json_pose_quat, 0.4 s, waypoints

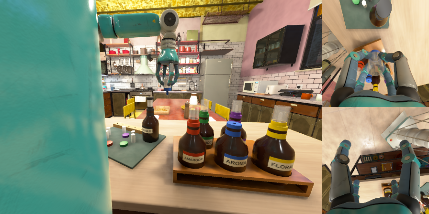R 306 -298 304, 0 0 -100, 0 100 0, 126, tips 0 -73 123, 72 0 123, 0 72 123, -72 0 123. L 387 462 304, 2 4 -100, 26 97 4, 24, tips 0 18 121, 18 0 121, 0 -19 122, -19 0 122. Base. Head 59 12. Camera 124 80 295, 51 84 -20, 86 -52 0
{"right": {"position": [0.306, -0.298, 0.304], "rotation": [0.000, 0.001, 1.000, 0.001], "gripper": 0.126, "thumb": [0.000, -0.073, 0.123], "index": [0.072, 0.000, 0.123], "middle": [0.000, 0.072, 0.123], "ring": [-0.072, 0.000, 0.123]}, "left": {"position": [0.387, 0.462, 0.304], "rotation": [0.005, 0.130, 0.991, 0.021], "gripper": 0.024, "thumb": [0.000, 0.018, 0.121], "index": [0.018, 0.000, 0.121], "middle": [0.000, -0.019, 0.122], "ring": [-0.019, 0.000, 0.122]}, "base": [0.000, 0.000, 0.000], "head": [1.028, 0.202]}

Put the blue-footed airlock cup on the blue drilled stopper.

{"right": {"position": [0.306, -0.297, 0.304]}, "left": {"position": [0.442, 0.324, 0.287], "rotation": [0.007, 0.130, 0.991, 0.015], "gripper": 0.009, "thumb": [0.000, -0.011, 0.100], "index": [-0.021, 0.000, 0.088], "middle": [0.000, 0.022, 0.087], "ring": [0.021, 0.000, 0.088]}}
